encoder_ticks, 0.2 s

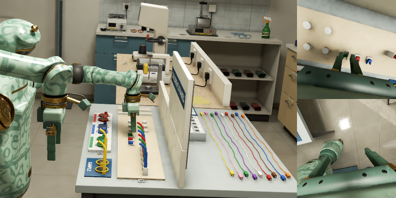R joints 34 139 -12 131 164 -91 45, 286 -379 228, 0 0 -100, 0 -100 0, 110. L joints 89 56 -77 95 118 -111 75, 534 326 41, 8 0 -100, 1 -100 0, 23. Torso joints 289. Base. Camera 439 -1661 751, 7 96 -28, 100 -6 6
2430,3632,1915,3534,3910,1012,2565,110,3059,2681,1169,3130,3389,786,2903,23,289,0,0,2048

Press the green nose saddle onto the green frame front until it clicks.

2429,3632,1915,3533,3910,1013,2565,110,3058,2680,1170,3127,3391,787,2899,23,289,0,0,2048
